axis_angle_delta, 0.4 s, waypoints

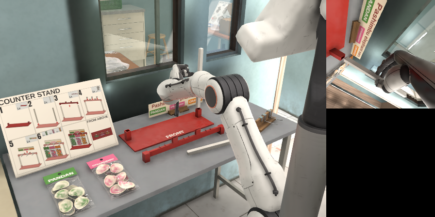R 834 -370 216, 2 -100 -6, 100 2 -1, 10, tips 21 49 176, 34 81 178, 9 81 177, -15 61 80, -31 59 73. Base. Camera -245 520 722, 76 -49 -43, -55 -84 -1

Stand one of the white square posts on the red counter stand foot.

position: 0.1 -0.3 -0.1; rotation: -0.86 -0.03 0.51 0.9; gripper: 0.0; thumb: 0.2 2.2 -0.7; index: -0.3 -1.1 -0.4; middle: -0.1 -1.1 -0.5; ring: 0.0 0.0 0.0; little: 0.1 0.0 0.1
base: 0.0 0.0 0.0
